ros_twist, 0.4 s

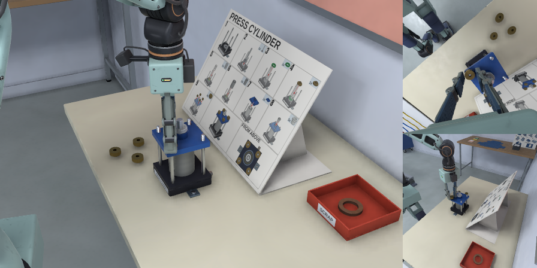R 366 259 941, 0 0 -100, 17 99 0, 34. Base. Camera 256 -566 1474, 17 83 -54, 98 -21 -1

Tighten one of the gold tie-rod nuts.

twist: {linear: {x: 0.000, y: 0.000, z: 0.000}, angular: {x: 0.00, y: -0.01, z: 0.86}}
gripper: {position: 0.000}
cmd_vel: {linear: {x: 0.000, y: 0.000}, angular: {z: 0.000}}
